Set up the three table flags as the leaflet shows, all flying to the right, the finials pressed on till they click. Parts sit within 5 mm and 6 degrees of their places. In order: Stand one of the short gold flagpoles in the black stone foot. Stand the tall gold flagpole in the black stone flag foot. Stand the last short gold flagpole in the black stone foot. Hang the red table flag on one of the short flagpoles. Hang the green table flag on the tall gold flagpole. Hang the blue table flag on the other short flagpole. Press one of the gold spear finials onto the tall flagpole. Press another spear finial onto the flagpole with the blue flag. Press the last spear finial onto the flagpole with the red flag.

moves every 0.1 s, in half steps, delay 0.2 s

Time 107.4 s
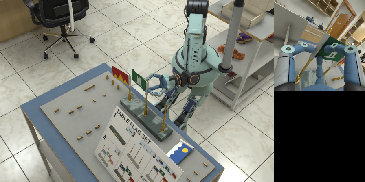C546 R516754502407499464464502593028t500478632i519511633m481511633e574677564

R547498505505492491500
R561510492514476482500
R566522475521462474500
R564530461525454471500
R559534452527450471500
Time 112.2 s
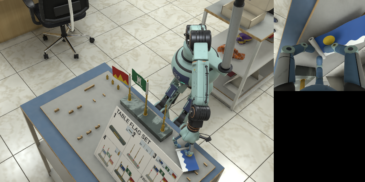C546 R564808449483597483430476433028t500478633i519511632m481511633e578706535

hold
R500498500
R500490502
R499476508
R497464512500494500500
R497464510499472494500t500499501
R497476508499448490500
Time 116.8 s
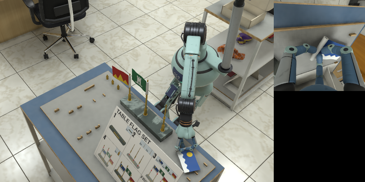C546 R564808447505592461517461410013t500483633i511506633m489507633e571699541

Rt500503499i497498499m502498498
Rt500504498i495497498m501498497
hold
Rm501497498
Ri499498499
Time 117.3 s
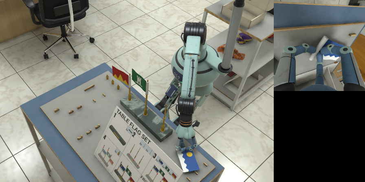C546 R564808447505592461517461410010t500482633i509506632m493506632e571699541

hold
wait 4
Rt500504498m500496499
hold
hold
R500498500
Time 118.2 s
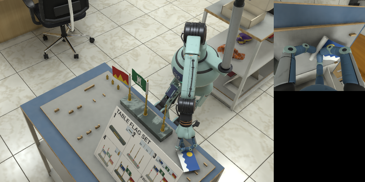C546 R564808447505592461517461410009t500482633i508506632m493506632e571699541

R500494500
R500490500
R500486500i500497500
R500484500
R500486500
R500492500
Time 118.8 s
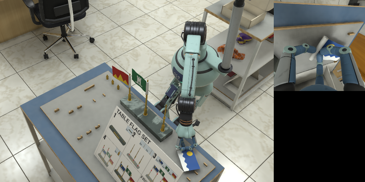C546 R564805447505592461517461410009t500482633i508506632m493506632e571698542

hold
hold
R500496500t500506496i499496498
R500492500t500508495i496494496m504494497
Rt500509494i494493494m505493495
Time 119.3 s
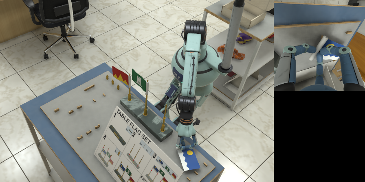C546 R564803447505592461517461410009t500482633i508506632m493505632e571697543

hold
Rt500508495i493495494m507494493
R500500500
hold
hold
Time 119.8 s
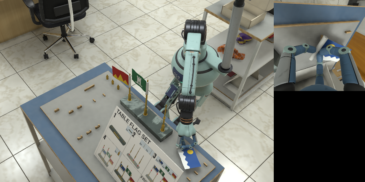C546 R564803447505592461517461410007t500482633i506505631m494505631e571697543

hold
hold
R500494500
R500486500
R500468500496506498500
R500448498489514493500
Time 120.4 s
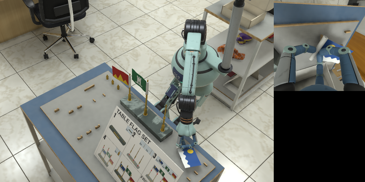C546 R564801447504592461517460410007t500482633i506505631m494505631e571696543

R494432501476538484500
R488426503461560474500
R488424505453568471500
R489422509451572471500
R493422515453570471500
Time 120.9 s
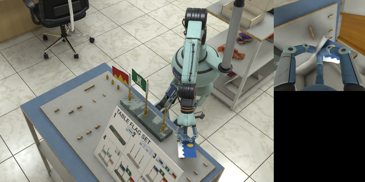C546 R562781447497575434467437430007t500482633i506505630m494505631e572684556

R494424521453564475500
R488424523452564479500
R482424522454562479500
R476422522452562481500
R470422525450560483500
